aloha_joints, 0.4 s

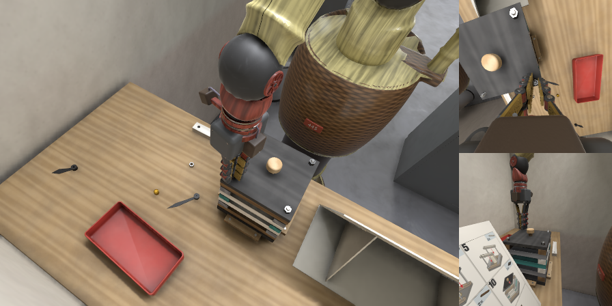R joints 7 13 35 94 0 37 -89, 563 -66 195, 0 0 -100, 99 -14 0, 12. Torso joints 363. Base. Camera 813 65 695, -48 -27 -83, -60 80 8
[0.123, 0.233, 0.617, 1.637, -0.003, 0.652, -1.551, 0.09, 0.363, 0.000, 0.000, 0.000]

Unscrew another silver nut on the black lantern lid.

[0.122, 0.228, 0.618, 1.642, -0.004, 0.649, -2.308, 0.20, 0.363, 0.000, 0.000, 0.000]
